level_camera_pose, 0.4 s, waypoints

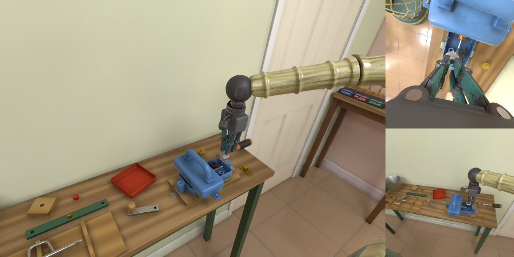R 170 497 674, 1 100 0, -56 1 83, 11. Base. Camera 1514, 4 53 84, 100 -7 0
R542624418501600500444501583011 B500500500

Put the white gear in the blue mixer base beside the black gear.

R542640418500600500444500583008
